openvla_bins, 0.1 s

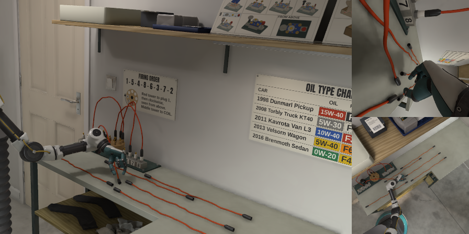R -275 267 1881, 16 83 -54, 96 -1 27, 15, tips 15 26 124, 15 68 126, 6 43 74, -10 40 66, -21 39 60. Base. Camera 1595, 6 -97 -25

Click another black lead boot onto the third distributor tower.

128 133 130 128 128 128 39 128 128 128 128 128 128 128 128 128 128 128 128 128 128 128 128 128 128
